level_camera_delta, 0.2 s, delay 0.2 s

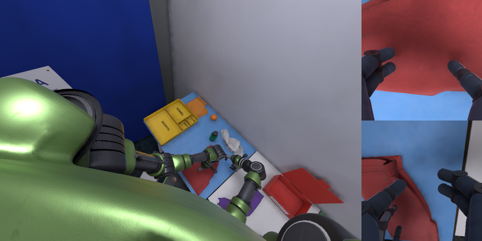R 351 910 166, -8 99 11, 59 14 -79, 44, tips 0 -31 145, 12 30 146, -12 30 146. L 179 956 158, 5 100 4, -79 6 -62, 73, tips 0 46 145, 12 -45 146, -12 -45 146. Base. Camera 1002, 0 87 50, 100 0 0

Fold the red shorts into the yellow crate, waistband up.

R500500500t500500500i500501500m500500500 L501524502496502506501t500501500i500500500m500500500 B500500500
